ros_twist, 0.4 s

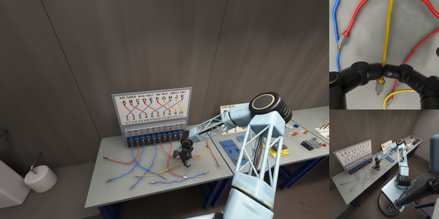R 590 -44 77, 5 0 -100, 97 24 5, 0, tips 0 -12 157, 30 95 176, 0 6 159, -30 97 176. Base. Head -9 36. Camera 27 191 1004, 80 -12 -58, -15 -99 0

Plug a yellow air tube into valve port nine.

twist: {linear: {x: 0.112, y: -0.002, z: 0.046}, angular: {x: 0.01, y: -0.21, z: 1.28}}
gripper: {position: 0.000}
thumb: {thumb_x: 0.000, thumb_y: 0.000, thumb_z: 0.000}
index: {index_x: 0.000, index_y: 0.000, index_z: 0.000}
middle: {middle_x: 0.000, middle_y: 0.000, middle_z: 0.000}
ring: {ring_x: 0.000, ring_y: -0.003, ring_z: 0.000}
cmd_vel: {linear: {x: 0.000, y: 0.000}, angular: {z: 0.000}}
head: {pan: 0.00, tilt: 0.00}
